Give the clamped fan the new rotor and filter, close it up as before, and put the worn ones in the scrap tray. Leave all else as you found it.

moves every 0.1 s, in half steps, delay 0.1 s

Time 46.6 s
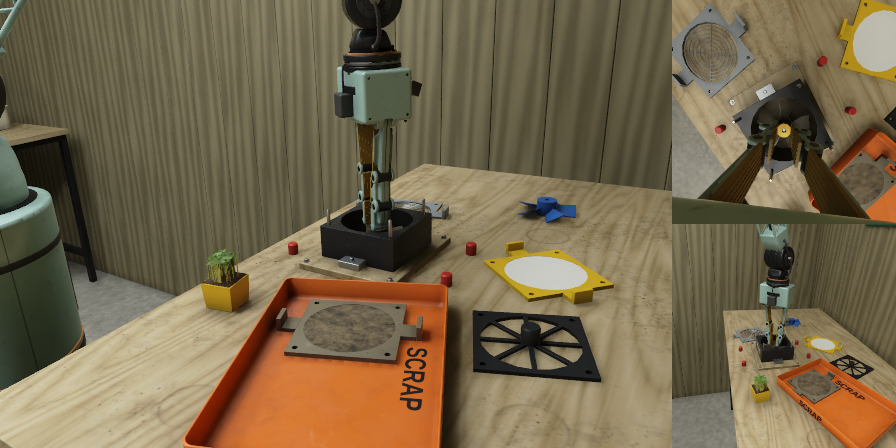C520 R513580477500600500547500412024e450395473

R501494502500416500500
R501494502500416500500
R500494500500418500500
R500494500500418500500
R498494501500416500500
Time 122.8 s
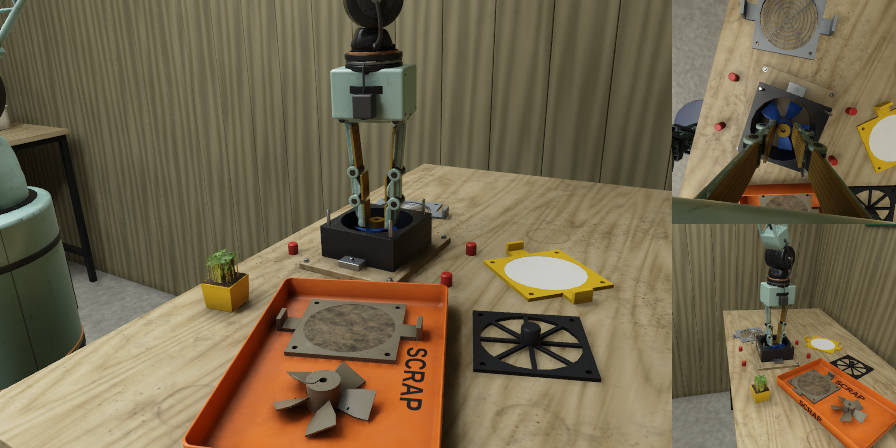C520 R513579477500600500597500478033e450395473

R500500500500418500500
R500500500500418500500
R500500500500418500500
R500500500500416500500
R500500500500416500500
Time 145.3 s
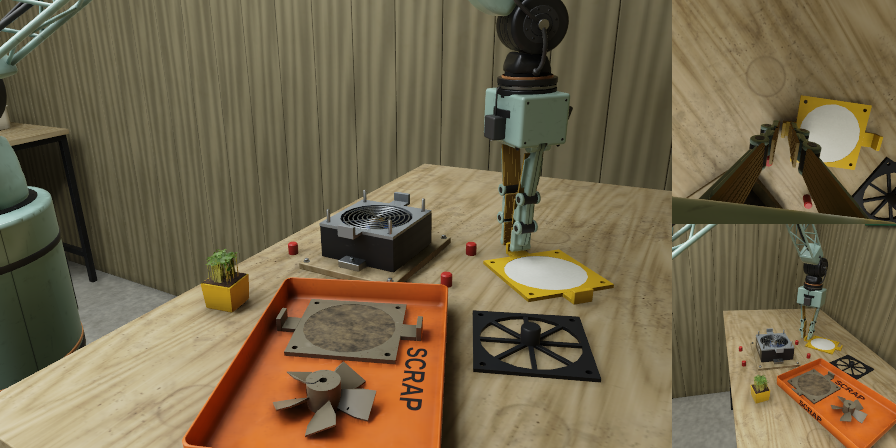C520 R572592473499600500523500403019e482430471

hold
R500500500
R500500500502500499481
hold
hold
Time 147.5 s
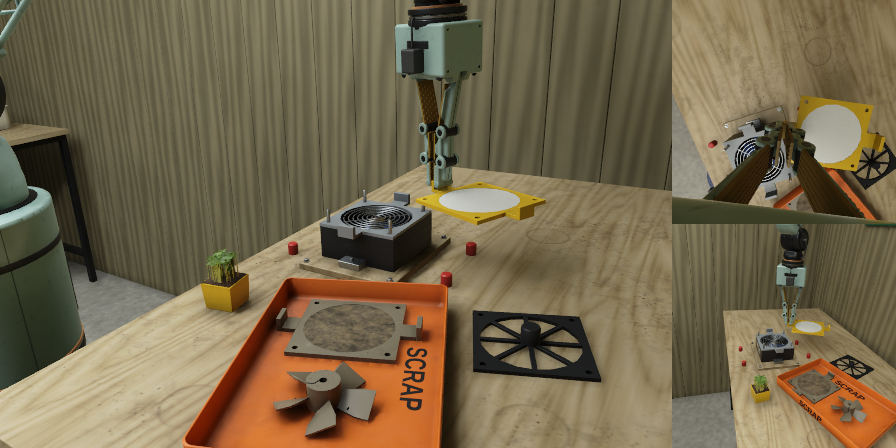C520 R534563481502600500555498417005e450395475

R394494523499470506500
R394498523501470504500
R393502524501472504500
R395504524501472504500
R406506521499474506500
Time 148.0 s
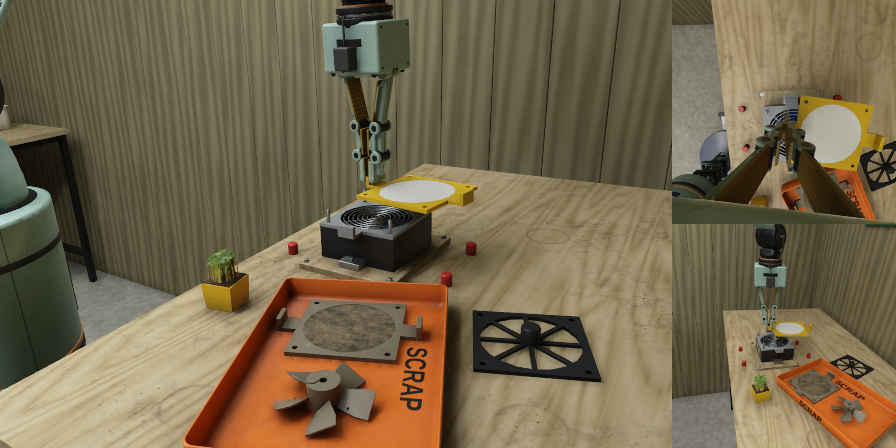C520 R507563487502600500575498434005e434384479

R419508516499478506500
R444514512501484504500
R466518508501490504500
R485518504
R496514501
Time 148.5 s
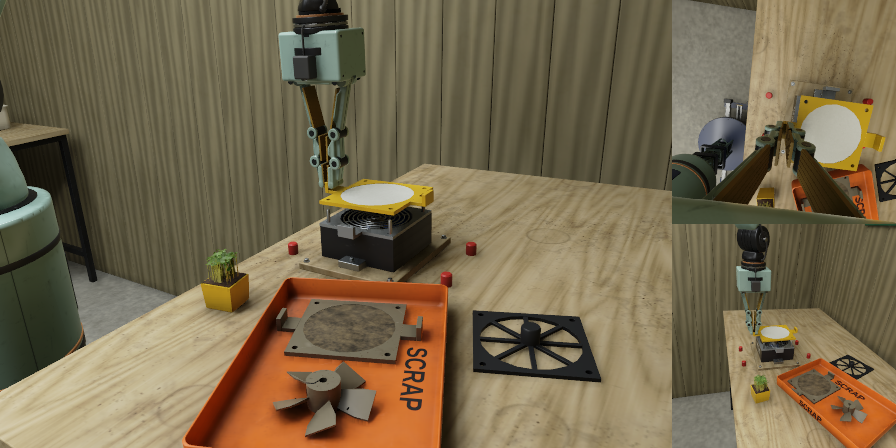C520 R493566490500600500583500444005e431382481

hold
hold
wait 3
R502502499
R503506498
R502514499
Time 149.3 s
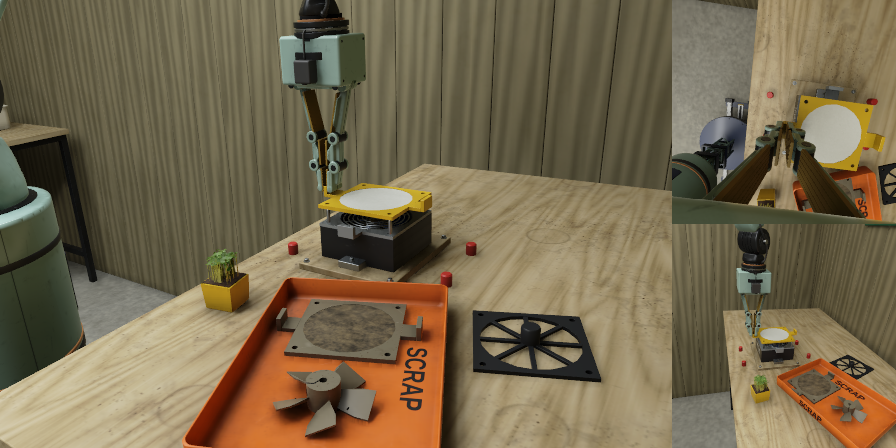C520 R493567490500600500583500444005e432383481

R500520500
R500524500
R500522500
R500518500
R500512500
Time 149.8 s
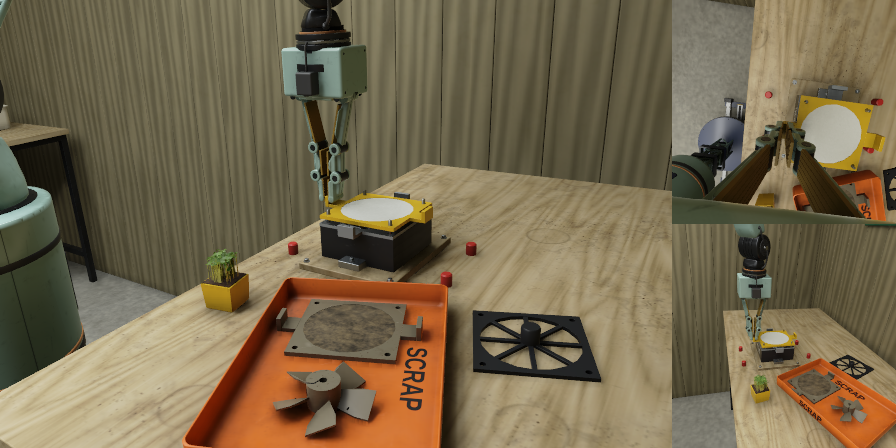C520 R494573490500600500583500444005e437386481

hold
hold
R500502500500500500510
hold
hold
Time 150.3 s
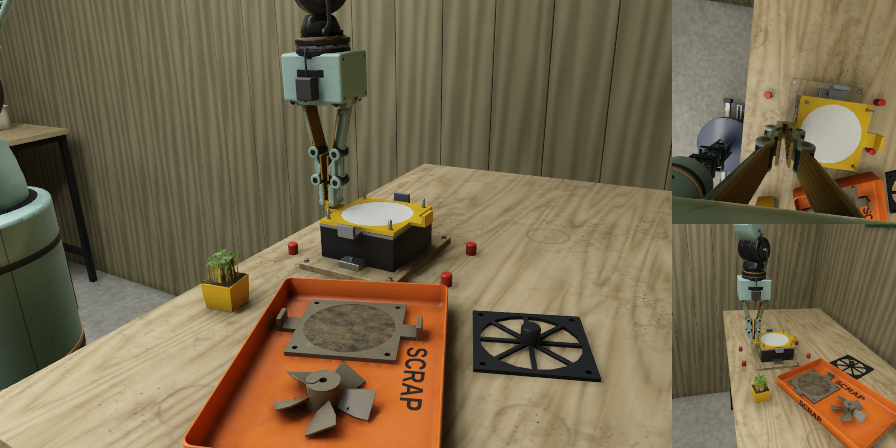C520 R494574490500600500583500444012e437386481

hold
R500496500
R500484500
R502470496
R516466478
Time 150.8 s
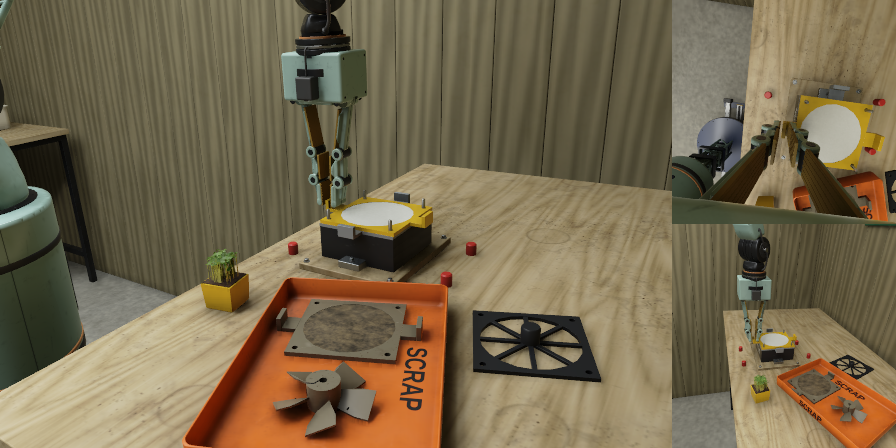C520 R494572490500600500583500444016e435384481

R532470456500500500524
R548480434
R558486421
R566494412
R565496410
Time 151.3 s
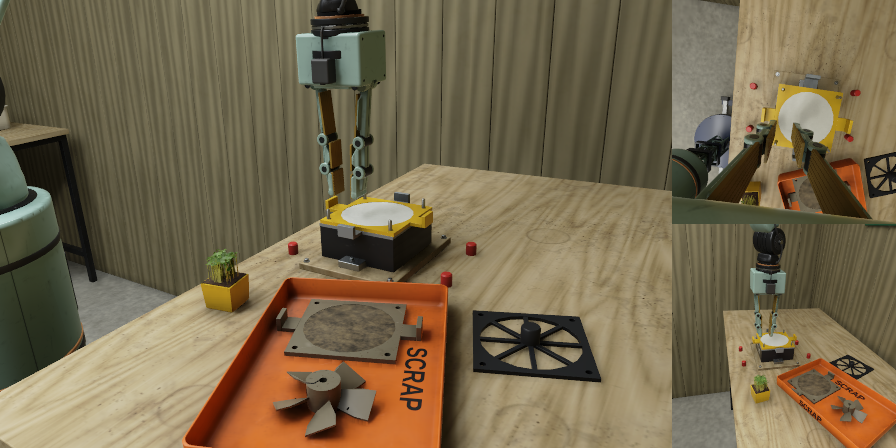C520 R504566475500600501583501444040e437385470

R562498410
R564502409
R565504410
R565504410
R563504412
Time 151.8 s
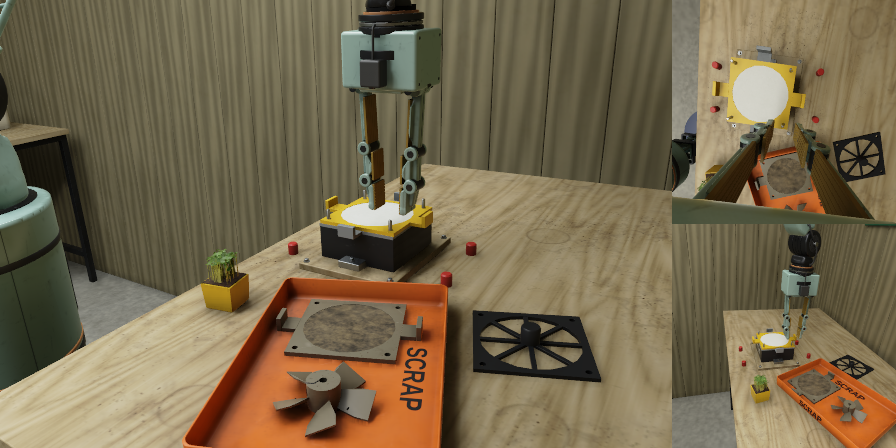C520 R521565451499600502583502444040e446392456

R563506412
R565510410
R565512410
R563516412
R563520412
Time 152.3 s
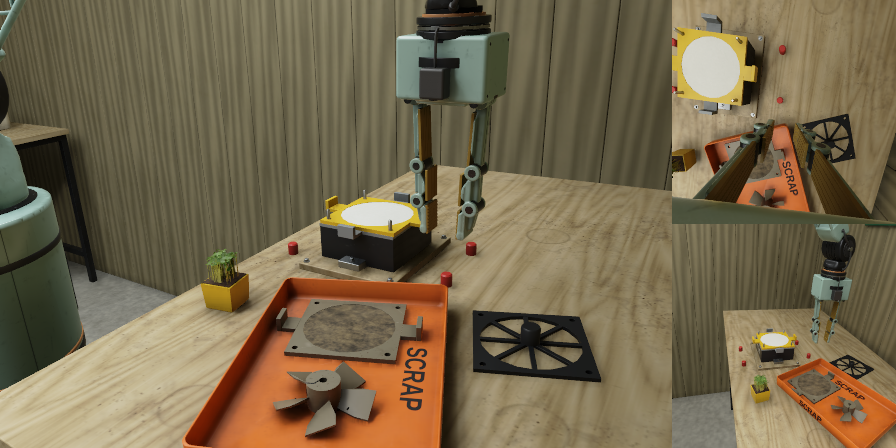C520 R538567428499600502583502444040e456402443

R563526412
R561532416
R554542426
R546550438
R530548460
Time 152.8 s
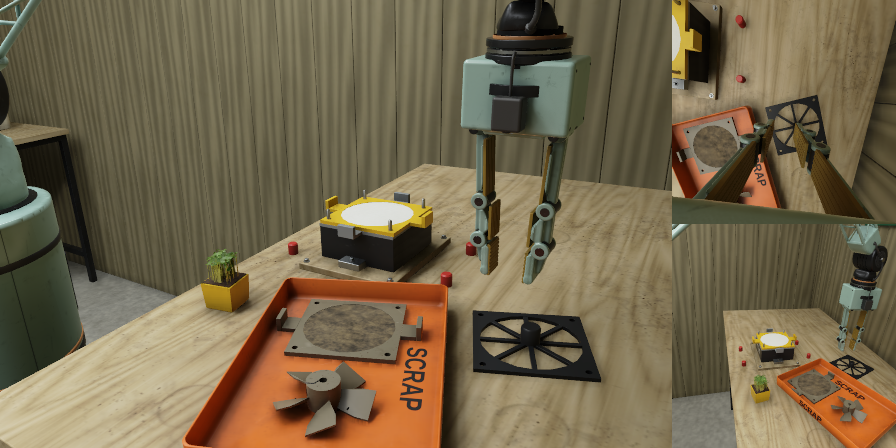C520 R553575406498600502583502444040e467418431

R514540482
R505526496
R501516502
R501506502
hold
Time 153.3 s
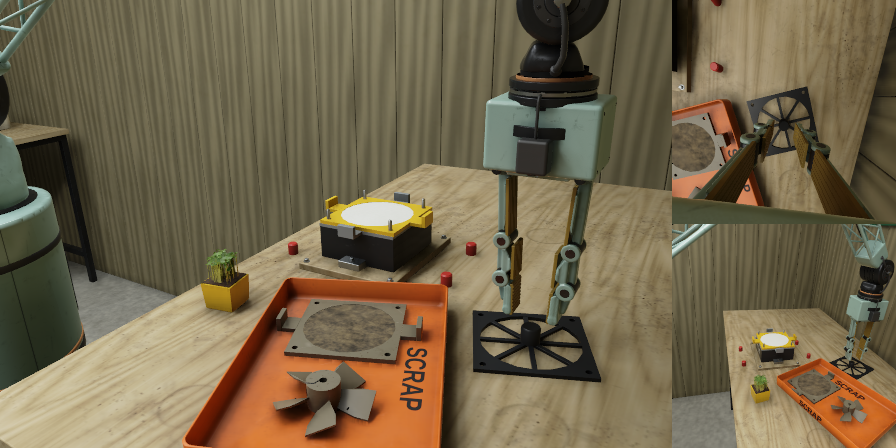C520 R556583402500600500583500444040e470422429

hold
hold
R501516502
R501534502
R502542499
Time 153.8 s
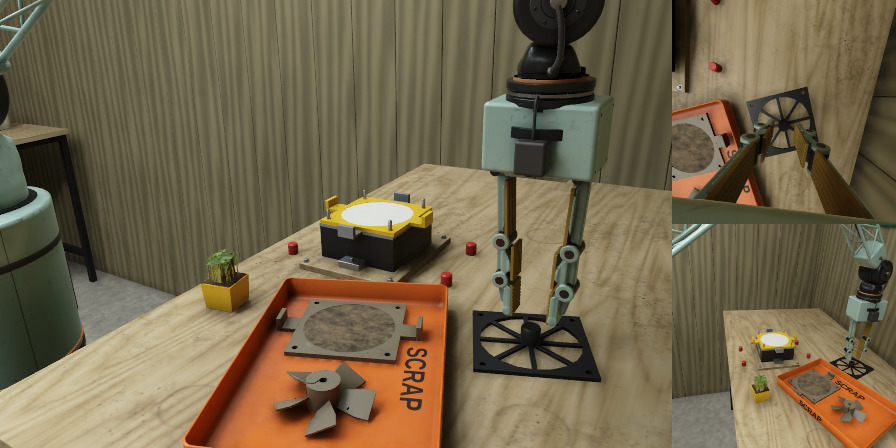C520 R556585402500600500583500444040e471423429

R500532500
R500522500
R500514500
hold
hold
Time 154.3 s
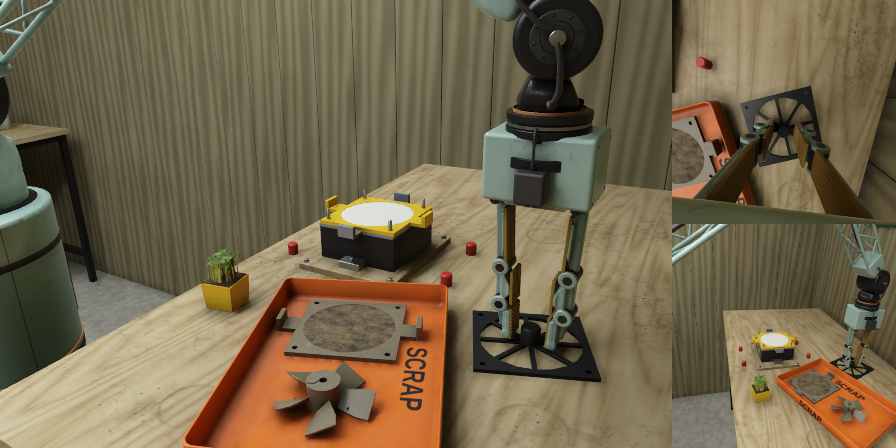C520 R556592402500600500583500444040e474426428

R500500500500500500460
R500500500
hold
hold
hold
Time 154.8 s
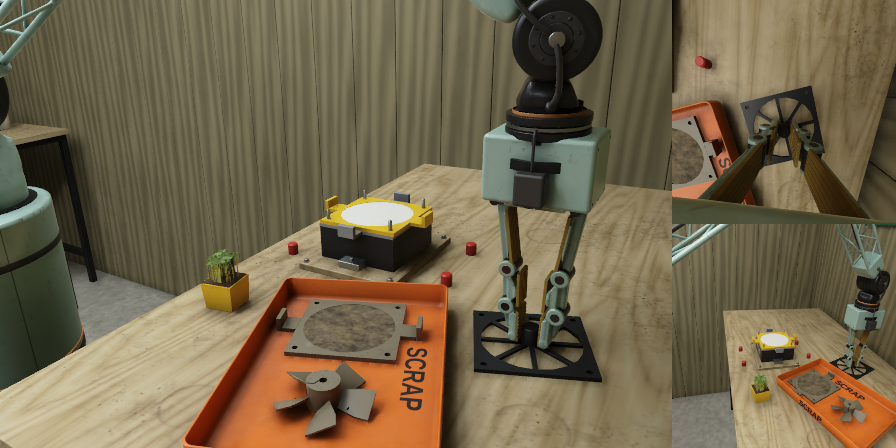C520 R556592402500600500583500444022e474426428

hold
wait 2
R500478503
R496454505500502500500
R487424520500504500500
R479416536500506500500
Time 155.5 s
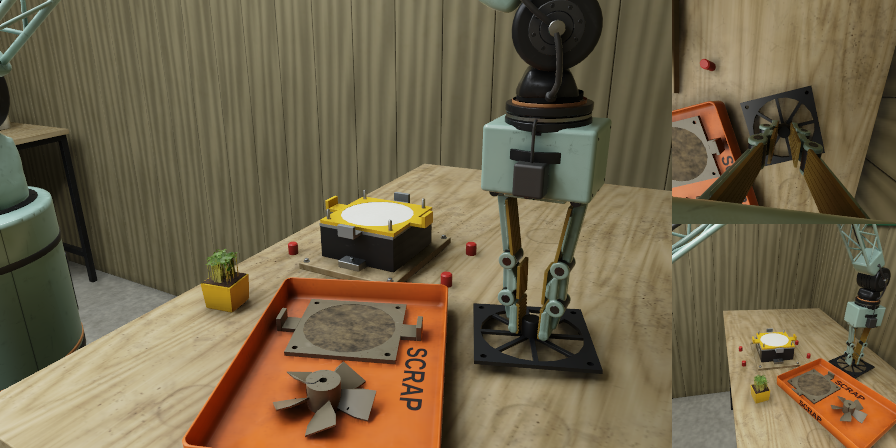C520 R555585403501600500582499443022e469420430

R466416558500508503500
R457430573501510504500
R451448585501512504500
R448460590502512503500
R446470594502512503500
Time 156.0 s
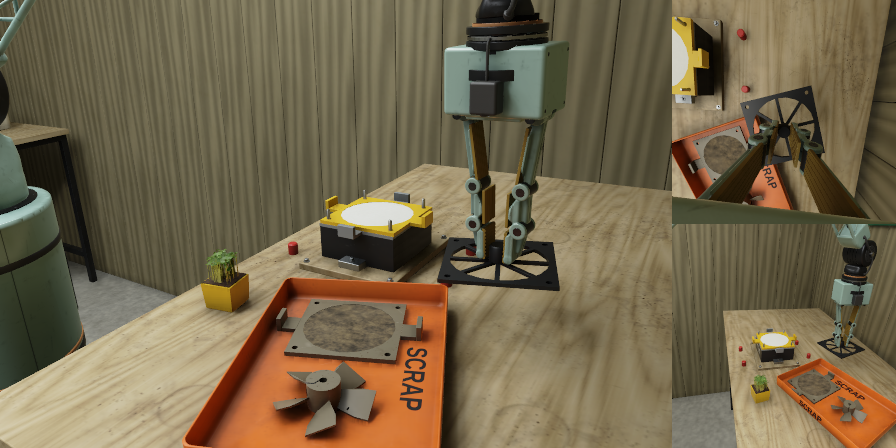C520 R545567420501600499577498436022e457403443

R444478595502514503500
R444486598502514503500
R444490598502514503500
R444494598504514505500
R443498596504514505500
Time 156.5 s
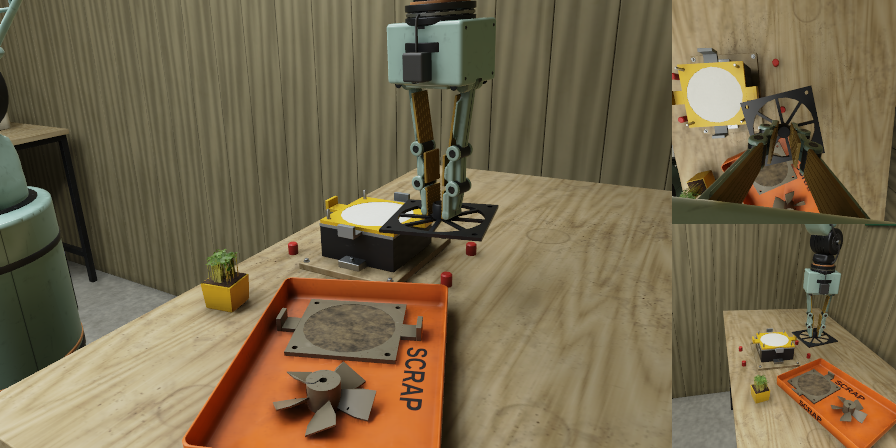C520 R531562446502600498568498427022e447393458

R444502598502514503500
R444504598504514502500
R448506590504512502500
R454510578504510502500
R466514558502508503500
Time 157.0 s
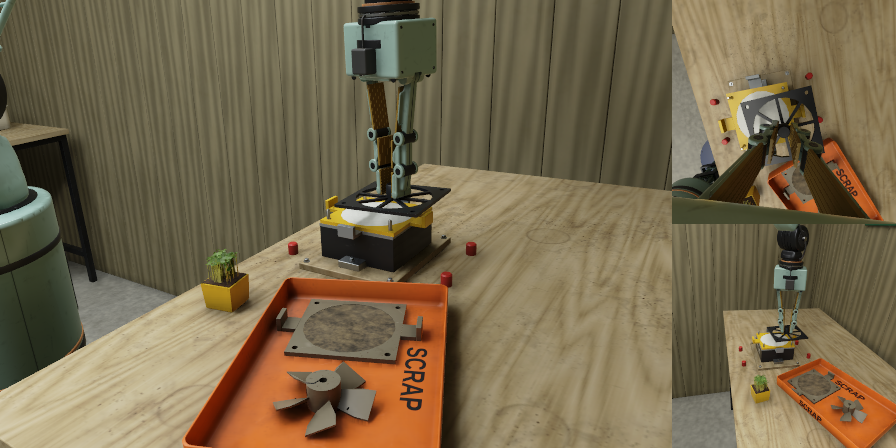C520 R517563470501600499559498419022e440387471

R479518539502506503500
R491518517
R498514504
hold
R500502500
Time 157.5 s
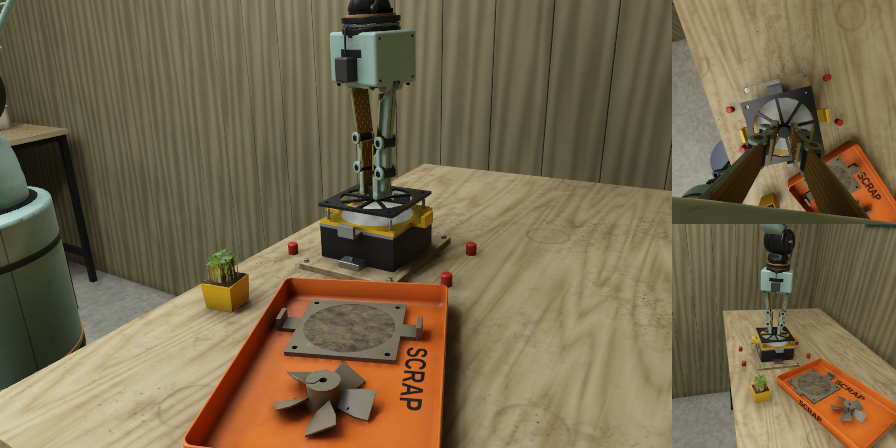C520 R513567477500600500556500417022e441388473

hold
hold
hold
R502506499
R502512499
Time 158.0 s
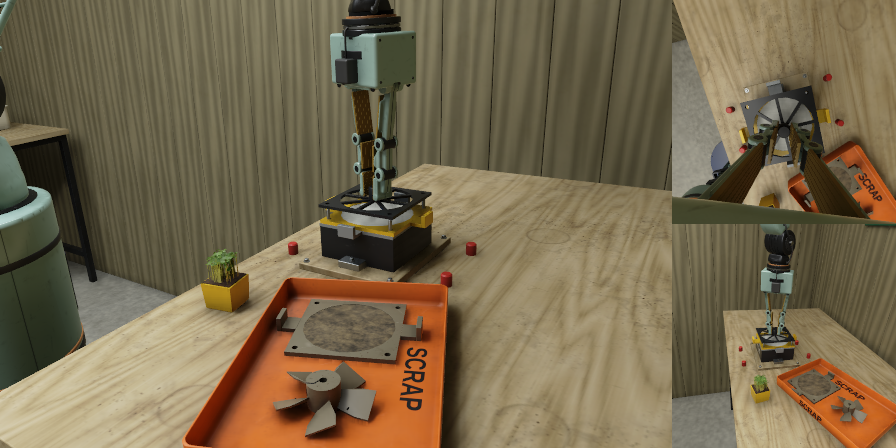C520 R513567477500600500556500417022e442388473

R502520499
R500524500
R500520500
R500514500
hold
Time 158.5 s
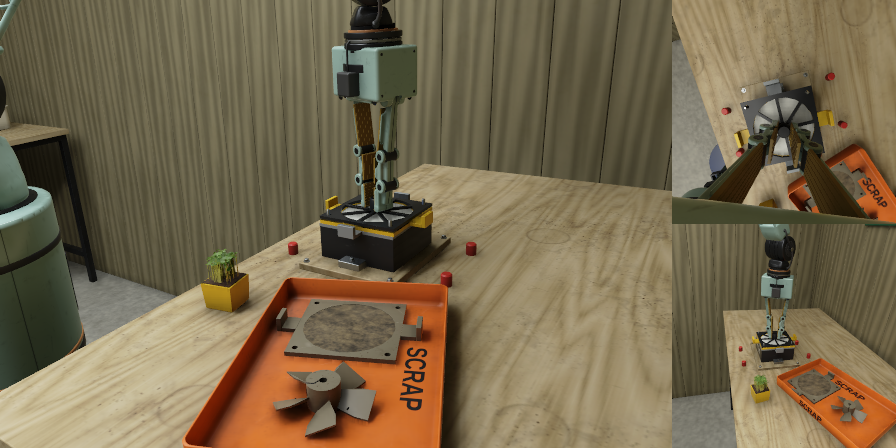C520 R513572477500600500556500417022e445391473

hold
R498502501
hold
R500502500500500500515
hold
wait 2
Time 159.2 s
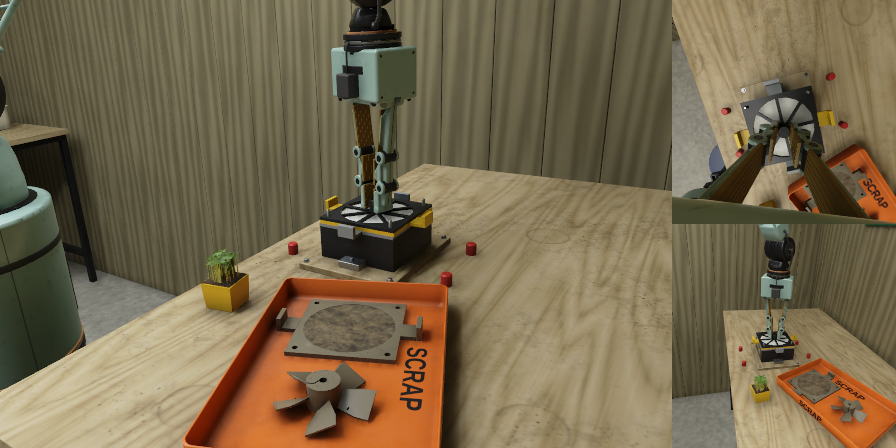C520 R513572477500600500556500417031e445391473

hold
hold
R500498500
R500484500
R498468501
R491456512
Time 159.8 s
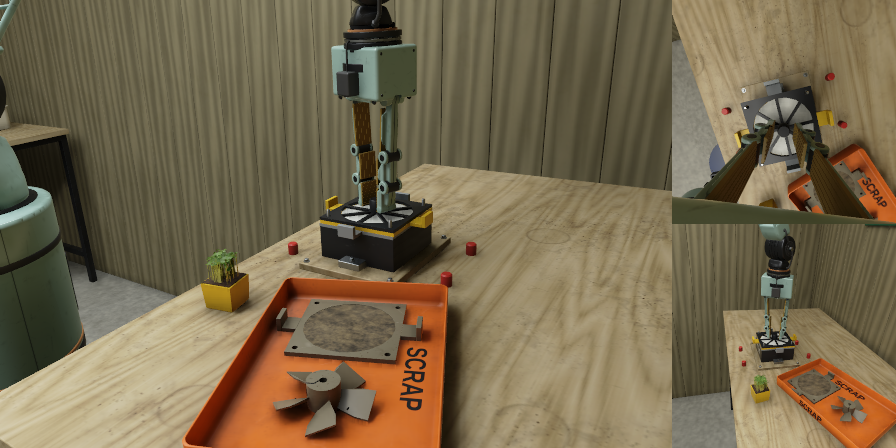C520 R513569477500600500556500417037e443389473

R482456526500500500496
R466470554
R451484578
R442498589
R442508589
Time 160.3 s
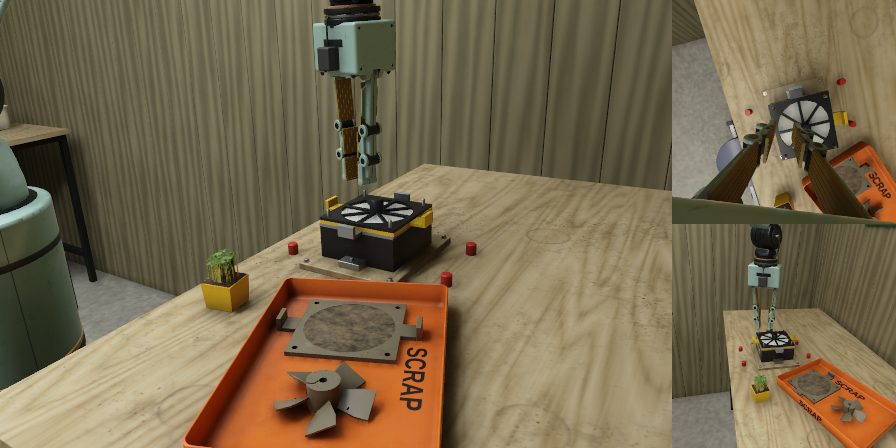C520 R503563492501600499556499417033e433383481

R446532584
R451554575
R464574552
R479580531
R491570514
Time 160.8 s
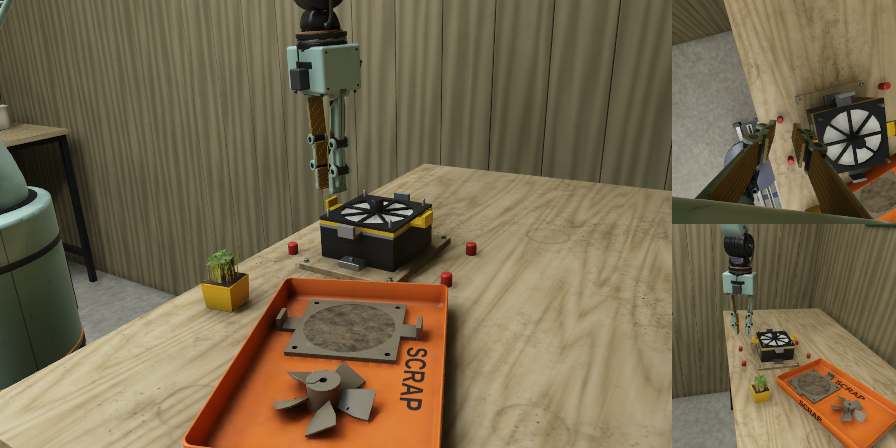C520 R492577508501600498556498417033e438388494

R498550504
R500526500
R500516500
hold
R500502500
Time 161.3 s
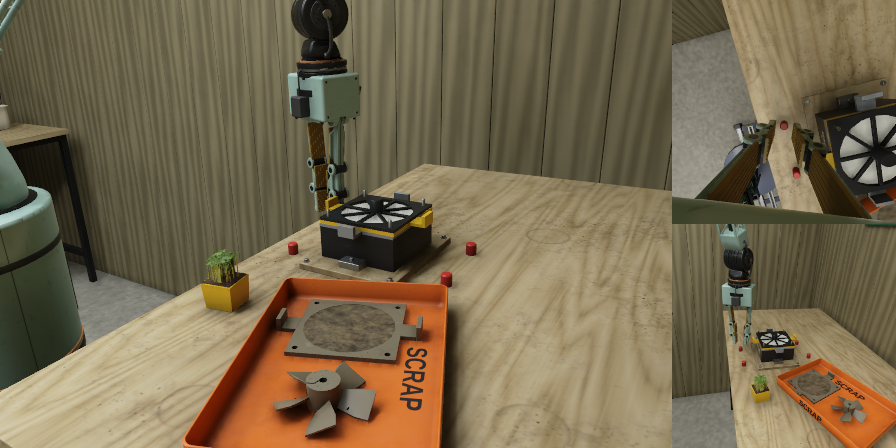C520 R492584509500600500556500417033e444393495

hold
hold
R499518498
R499534498
R500540500
R500532500
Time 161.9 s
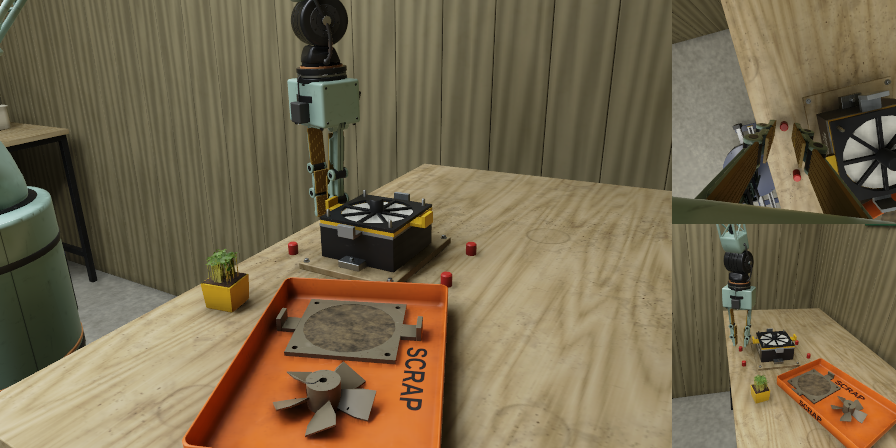C520 R492589509500600500556500417033e448396496

R500520500
R500514500
hold
hold
hold
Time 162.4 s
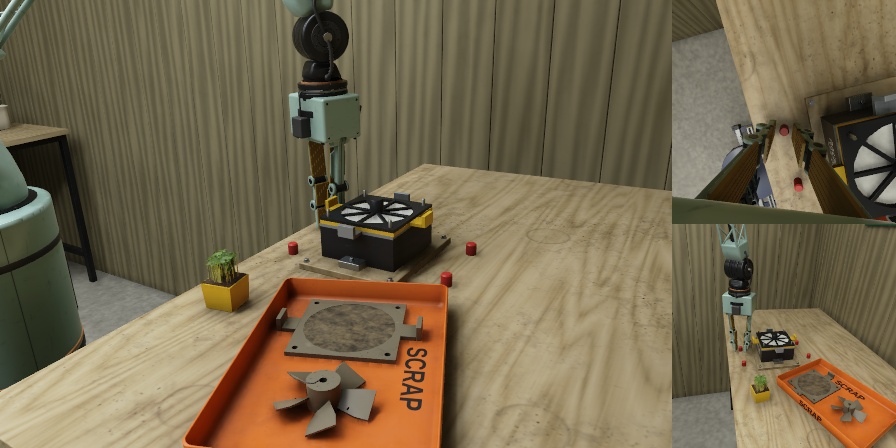C520 R492593509500600500556500417033e451399497

R500500500500500500467
hold
hold
hold
hold
hold
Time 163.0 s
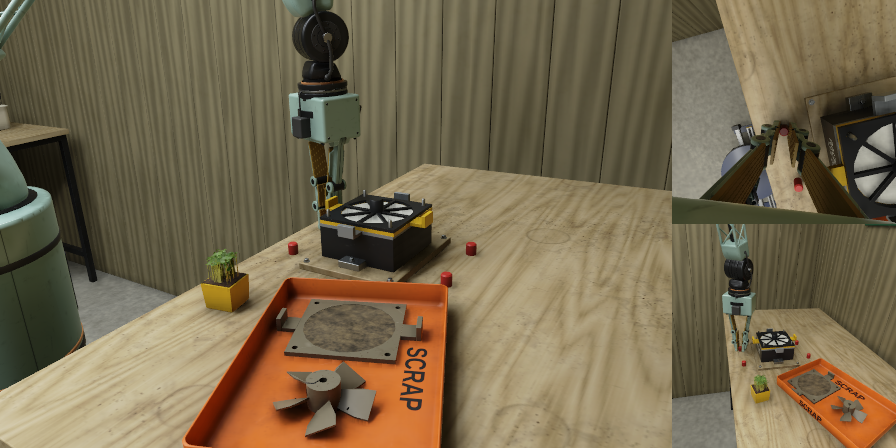C520 R492593509500600500556500417016e451399497

hold
hold
R500478500
R502452499
R505420496
R514404492
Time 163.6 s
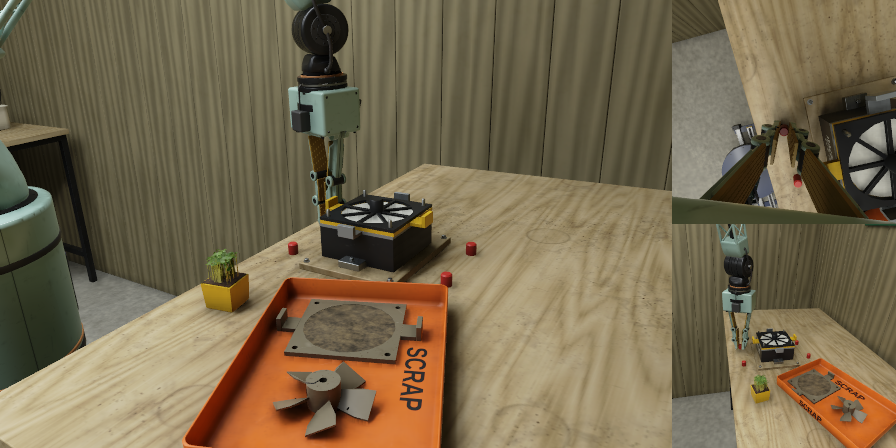C520 R492586509501600500556500417016e443392495

R527398479
R543408470
R560440460
R566474455
R557504462
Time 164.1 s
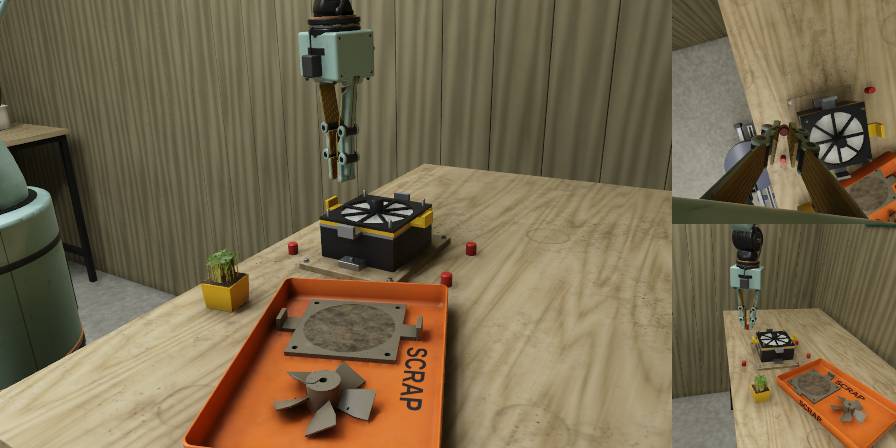C520 R502565502500600501556501417016e435385486

R536516475
R517518489
R505516496
hold
hold
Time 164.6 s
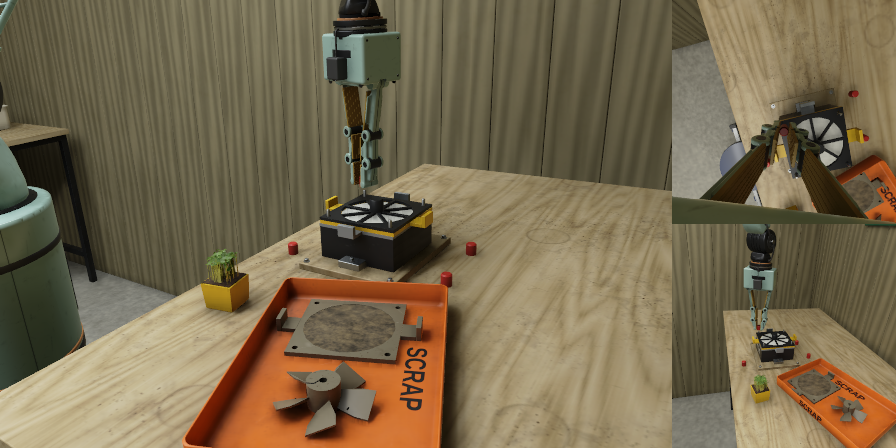C520 R509568497500600500556500417016e440388485

hold
hold
hold
R502506499
R502512499
R502514499
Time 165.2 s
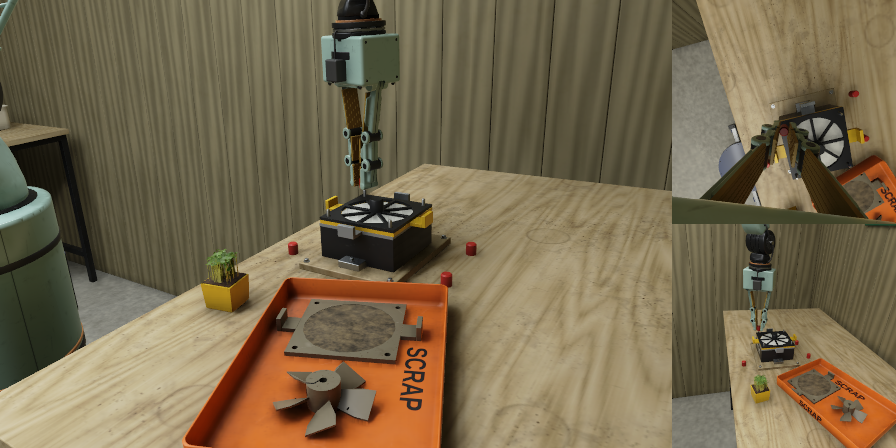C520 R509569497500600500556500417016e441389485

R500508500
R500504500
hold
hold
R501512502
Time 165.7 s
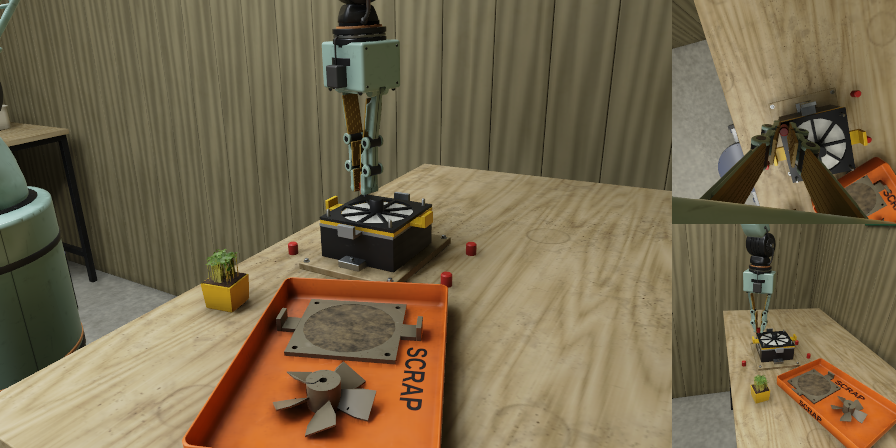C520 R509571497500600500556500417016e442390485

R500522500
R500522500
R500518500
hold
hold
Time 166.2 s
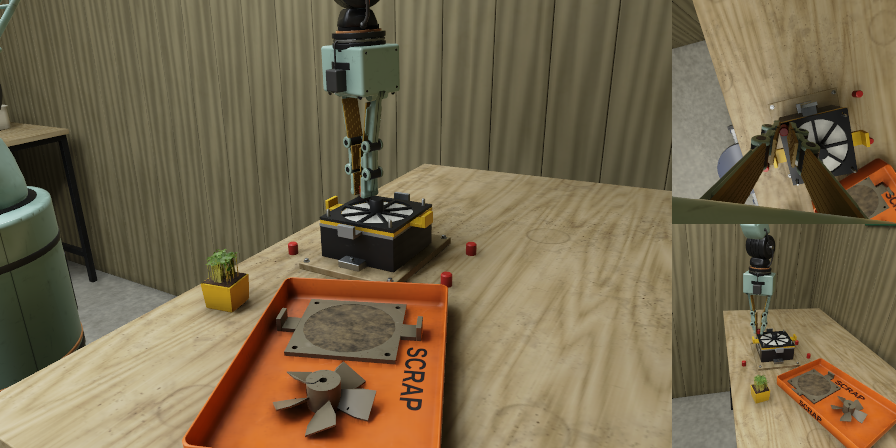C520 R509572497500600500556500417016e443390485

R500508500
R500498500
R500496500
hold
hold
